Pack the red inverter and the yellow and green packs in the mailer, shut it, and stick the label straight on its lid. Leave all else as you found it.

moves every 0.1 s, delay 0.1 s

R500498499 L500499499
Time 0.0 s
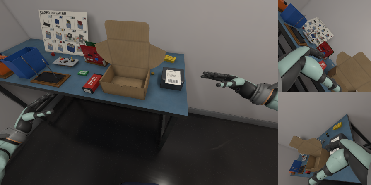C549 R559562319401496513511536593081t513490603i518589604m503590605e617598232 L415582309582490556556491417081t513510603i518411604m503411605e402613198

R500498499500500501500
R499495498499500503500
R497490496497499508500e502498500
R496484495495497513500e503496500
R495478494493496518500e503496500
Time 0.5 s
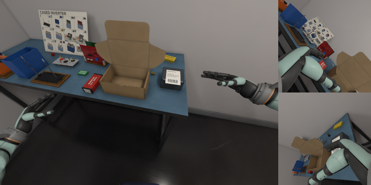C549 R559560318401490513508539592081t513490603i518589604m503590605e617598231 L415582309582490556556491417081t513510603i518411604m503411605e402613198

R496472492490496524500e504495500
R498468491487495529500e504495499
R500464492484493533500e504494500
R503461493480491537500e505493500
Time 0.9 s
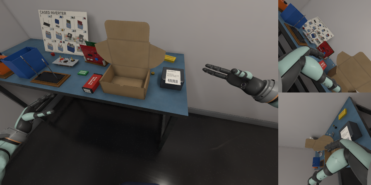C549 R557548315410458511486552584081t513490603i518589604m503590605e619595231 L415582309582490556556491417081t513510603i518411604m503411605e402613198

R508462494475489541500e505493500
R512463498471487545500e506492499
R516467502468486547500e506491500
R519473506464484549500e505491500
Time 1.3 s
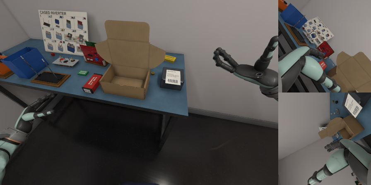C549 R562530314447418523439555557081t513490603i518589604m503590605e622591231 L415582309582490556556491417081t513510603i518411604m503411605e402613198

R520481511460482550500e505491500
R519491515457481551500e505489500
R516501517455481552500
R511511518454481551500
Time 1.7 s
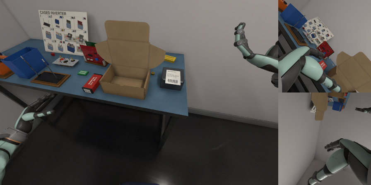C548 R572523321499426567401512512081t513490603i518589604m503590605e625586230 L415582310582490556556491417081t513510603i518411604m503411605e402613198

R506521516453482550500
R503527512451485550500e506488499
R501530507451488549500
R498532502452490547500
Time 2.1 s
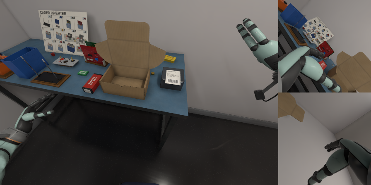C549 R576534329509496600420441505081t513490603i518589604m503590605e627580230 L415582309582490556556491417081t513510603i518411604m503411605e401613198

R495532496453493544500
R493531490455497540500e504487498
R491528486457499535500e503490499
R489524482460500531500e503489499
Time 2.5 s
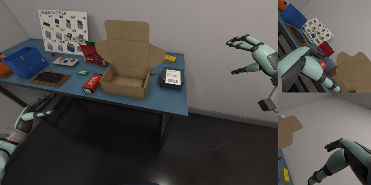C549 R573551328478560577469421552081t513490603i518589604m503590605e629575228 L415582309582490556556491417081t513510603i518411604m503411605e401613198

R489520480464501526500e504489499
R489516480468501521500e504490499
R490513481472502517500e503491500
R492509483477502513500e502492499
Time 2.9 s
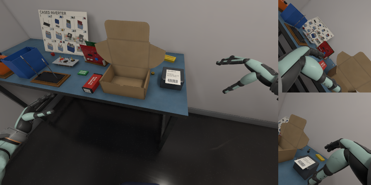C549 R568562318449577538497454589081t513490603i518589604m503590605e631571228 L415582309582490556556491417081t513510603i518411604m503411605e401613198

R494506486483501510500e501494500
R496503490488501507500e501496500
R498501494493501503500e501498501
hold
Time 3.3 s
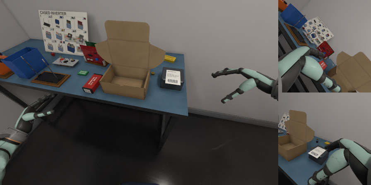C548 R564565312437575518505480598081t513490603i518589604m503590605e631569227 L415582310582490556556491417081t513510603i518411604m503411605e402613198

hold
R500498499500500500500
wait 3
R500498498
R499497498
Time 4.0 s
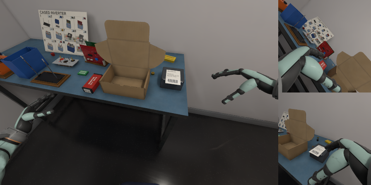C549 R564565311437576517506483598081t513490603i518589604m503590605e631569227 L415582309582490556556491417081t513510603i518411604m503411605e401613198

hold
hold
hold
L504495501499503504500
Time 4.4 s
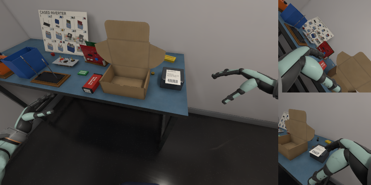C549 R564565311437576517506483598081t513490603i518589604m503590605e631568227 L415582309582490556556491417081t513510603i518411604m503411605e401613198

L508492502498506508500
L510491503497508511500
L513489504496510514500
L514488505497510515500
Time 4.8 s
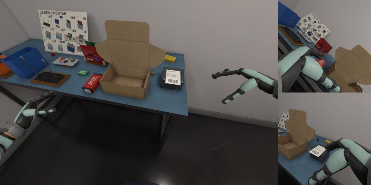C549 R564565311437576517506483598081t513490603i518589604m503590605e631568227 L419580311588503548548495413081t513510603i518411604m503411605e394609201

L514488505498510515500
L515488504498510515500
L516488504498510515500e476478525
L516487504499510515500
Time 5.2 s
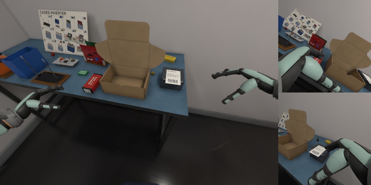C549 R564565311437576517506483598081t513490603i518589604m503590605e631568227 L426576313591526534534501406081t513510603i518411604m503411605e381599209

L515487504500509516500
L515488504500509516500
L516488504501509515500
L517488504502509515500
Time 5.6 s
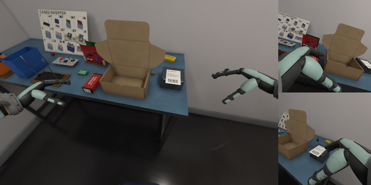C549 R564565311437576517506483598081t513490603i518589604m503590605e632568227 L432572314586547520520507402081t513510603i518411604m503411605e372587221

L517487505502509516500
L517487505503509516500
L517488504504508515500e496472527
L515489503504507513500e498475523
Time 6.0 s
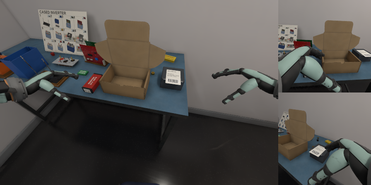C549 R564565311437576517506483598081t513490603i518589604m503590605e632568227 L440567317574567512503514401081t513510603i518411604m503411605e366573233

L512490502503506511500e499477520
L506494500502503506500e499487510
L502497499e500496503
Le500500501
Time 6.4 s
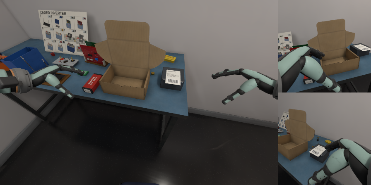C549 R564565311437576517506483598081t513490603i518589604m503590605e631568227 L444565318565575510495517402081t513510603i518411604m503411605e366564241

hold
hold
B503494505
B507484514
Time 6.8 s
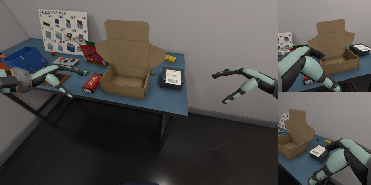C549 R564565311437576517506483598081t513490603i518589604m503590605e632568227 L444565318565575510495518402081t513510603i518411604m503411605e366564241

B512473523
B517463531
B522455538
B525449543
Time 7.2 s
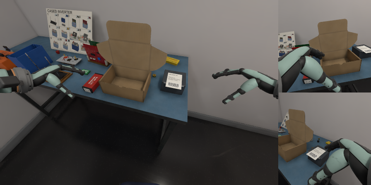C548 R565565312437576517506483598081t513490603i518589604m503590605e632569228 L444565318565575510495518402081t513510603i518411604m503411605e366564242

B527445547
B527443548
B527444548
B525448545
